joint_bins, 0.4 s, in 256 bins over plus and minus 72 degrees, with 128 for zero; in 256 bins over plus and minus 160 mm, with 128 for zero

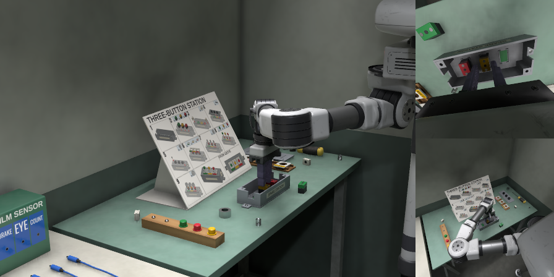R joints -74 91 97 131 94 84 122, 595 54 49, 0 0 -100, 0 100 0, 29. Torso joints 632. Camera -208 1552 675, 54 -80 -28, -83 -56 -1

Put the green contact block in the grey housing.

135 130 120 138 112 136 105 113 129
